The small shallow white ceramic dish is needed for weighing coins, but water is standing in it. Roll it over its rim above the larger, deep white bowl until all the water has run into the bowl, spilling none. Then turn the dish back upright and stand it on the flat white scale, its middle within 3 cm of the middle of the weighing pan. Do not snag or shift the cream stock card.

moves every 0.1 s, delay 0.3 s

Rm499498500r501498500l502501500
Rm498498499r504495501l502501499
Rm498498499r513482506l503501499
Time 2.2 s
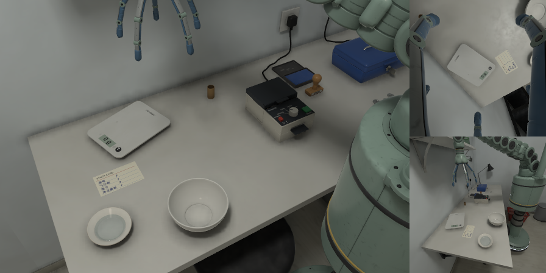C544 R475610458500600500413500451182t500400692i595469692m559581692r441581692l405469692e516536429

Rm497496500r513482505l505501500
Rm496494501r513482504l507502501
Rm495494501r513482503l507502501
Rm496494500r513482501l507502500
Rm496495500r513482500l506502500
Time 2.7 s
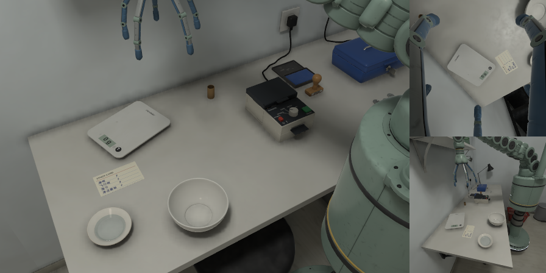C544 R475610458500600500413500451171t500400691i595469692m556577691r453565696l410471691e516536429

Rm497495500r513482499l506502500
Rr513482498l503501500
Rr513482497
Rr513482495
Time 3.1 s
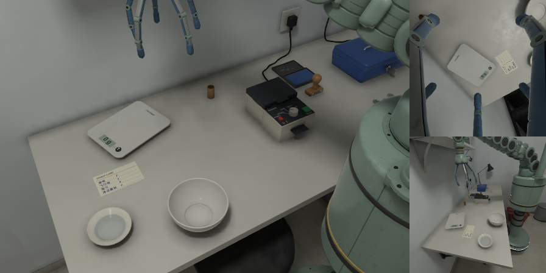C544 R475610458500600500413500451145t500400692i595469692m550569692r470542698l419474692e516536429

Rr512483494
Rr512483493
R499500499500501500500r512484492
R498500497499502500500r511484491
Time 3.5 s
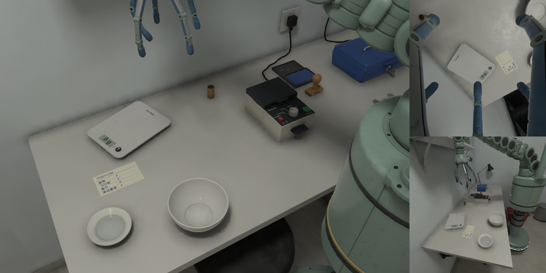C544 R475610458500600500413500451124t500400692i595469692m548566692r487518695l422475692e516536429

R495503492498505501500r511485490
R491507484496510502500r511485489
R486512474494517503500r510486488
R482520467492523503500r509488488
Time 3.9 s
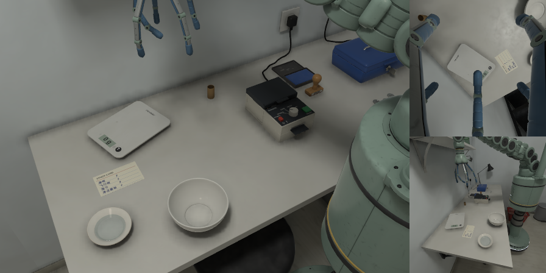C544 R474610457500600499412500453112t500400691i595469692m548566692r503496685l422475692e516537429

R480526463490527503500r506492490
R480532460488528502500r504495492
R480537459487529502500r502497493
R480539458487529501500r502497493
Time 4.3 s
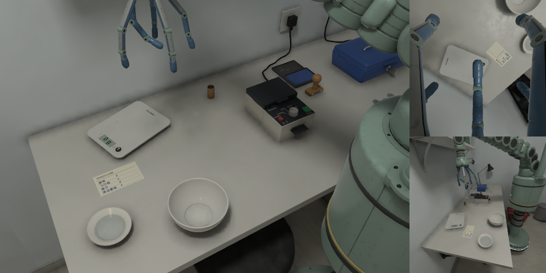C544 R468616447495600492403493475128t500400691i595469692m548566692r516477669l422475692e515536426

R482539457487529499500r502498493
R483540458486528498500r502498493
R484539459485528498500r501498493
R485539459484527497500r501498493
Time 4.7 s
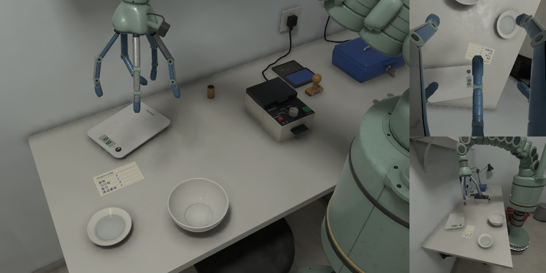C544 R460629431488597479401491513132t500400691i595469692m548566692r520472660l422475692e513541422

R486538458484527496500r501499493
R487538459483526495500r501499493
R489539459483526494500r501499493
R490540461482525493500r501499493
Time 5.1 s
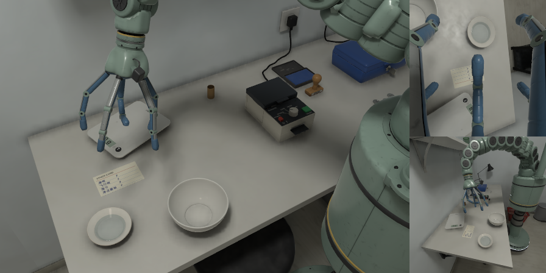C544 R451647410479591464418504557135t500400691i595469692m548566692r523469649l422475692e509551419

R491537464482524492500r500499493
R493534470483522492500r500500493
R495529478485519493500r500500493
R497521487487515494500r500500493
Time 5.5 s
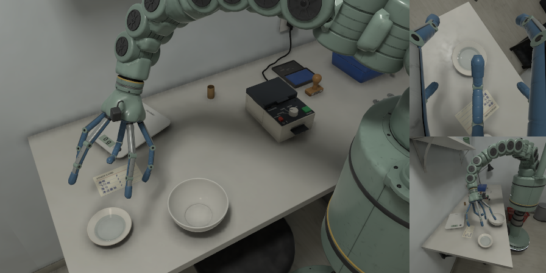C544 R446664391472582451447529580136t500400691i595469692m548566692r524467640l422475692e506566415

R499514495491510496500r500500493
R499507499496505498500r500500493
Rr500501493
R500501500499500500500r499501493
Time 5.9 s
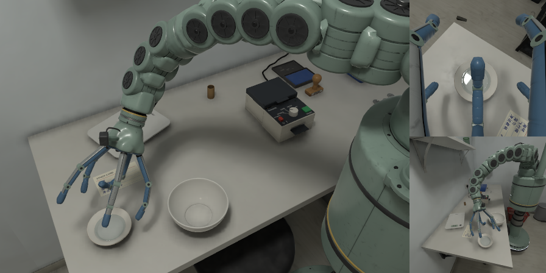C544 R443675381466574442475552581136t500400691i595469692m548566692r524467630l422475692e504580413

R500500500r499501494
Rr500501496
hold
R499502499
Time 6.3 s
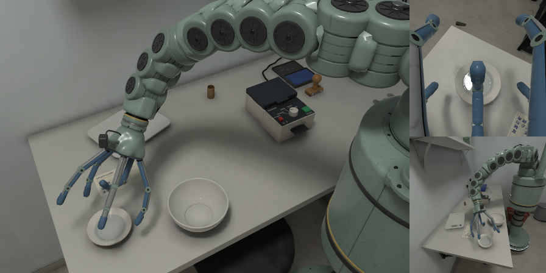C544 R443677380464572441480556580136t500400691i595469692m548566692r523468620l422475692e505583413

R499504498
R498511495
R496520492
R496526491
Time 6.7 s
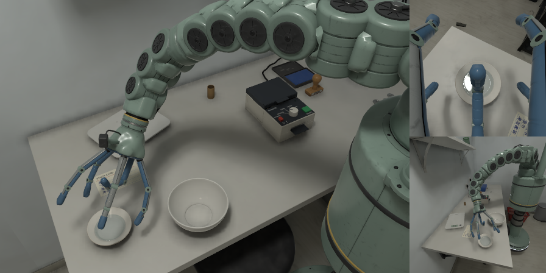C544 R442677380464572440480556580135t500400691i595469692m548566692r523468616l422475692e505584413

R497526494
R499521498
R499513500e501514496
Re501507496
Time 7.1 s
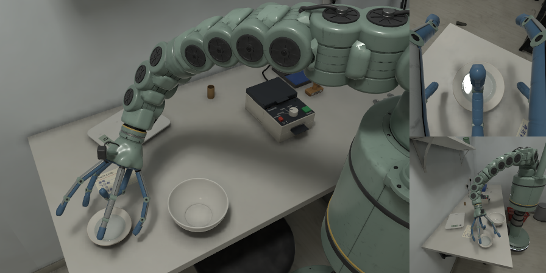C544 R441685377465572440479557580135t500400691i595469692m548566692r523468616l422475692e503591411

hold
R500501500
hold
Rm499498500l503501500
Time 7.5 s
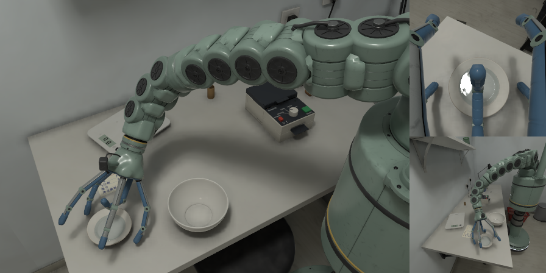C544 R441691377465572440479557580135t500400691i595469692m548566692r523468616l422475692e503598409

Rm487482502l521507502
Rm487482502l521507502
Rm488483501l520506501
Rm492489499l513504499
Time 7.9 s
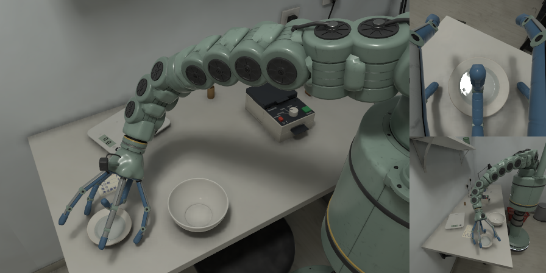C544 R441691377464572440479556580135t500400691i595469692m548565692r523468616l423475692e503598409

Rm490487499l513504499
Rm490486499l514505499
hold
hold
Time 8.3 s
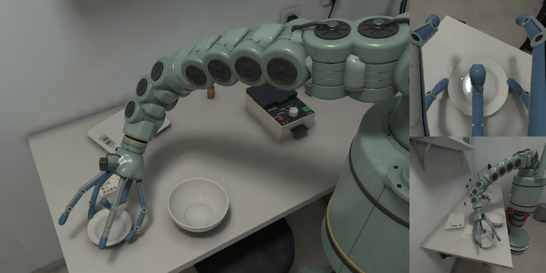C544 R441691377464572440479556580121t500400691i595469692m536549694r523468616l443481693e503598409

hold
hold
hold
R500499500
